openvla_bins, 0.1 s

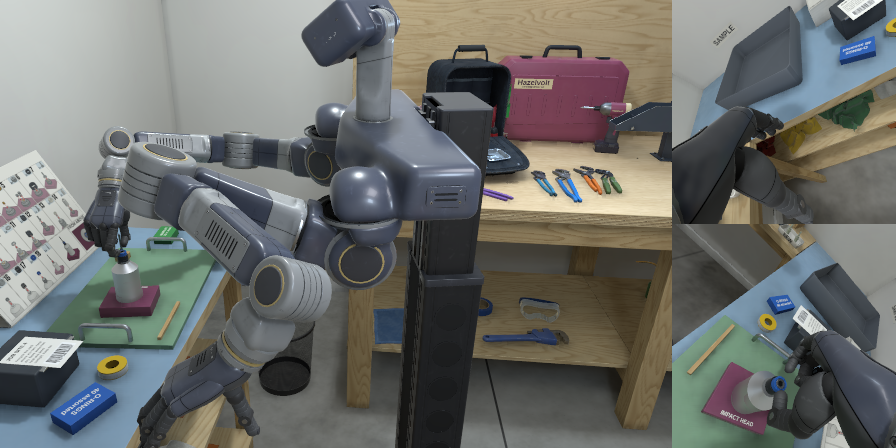R -465 62 1172, -1 91 42, 1 42 -91, 13, tips 18 27 106, 17 67 108, 7 43 73, -10 41 62, -21 39 58. L -164 256 675, 0 91 42, 100 -3 8, 96, tips 15 12 123, 21 -106 124, 4 -106 125, -13 -107 122, -28 -104 102. Base. Camera 699, 1 -91 -42

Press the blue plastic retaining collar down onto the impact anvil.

128 130 128 128 128 128 40 128 128 128 128 128 128 128 128 128 128 128 128 128 128 128 128 128 128 128 128 128 255 128 128 128 128 128 128 128 128 128 128 128 128 128 128 128 128 128 128
